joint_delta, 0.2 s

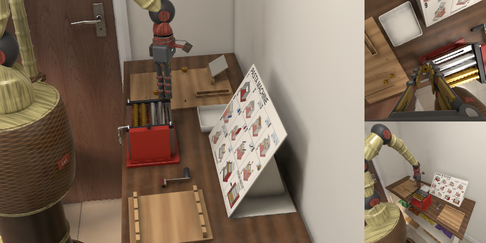R joints -36 5 41 93 0 40 -152, 444 303 161, -1 0 -100, 13 -99 0, 22. Torso joints 272. Base. Camera 1177 -1131 1026, -37 77 -52, 91 40 -5

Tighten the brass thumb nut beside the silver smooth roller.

R501501498500502500772490 B500500500
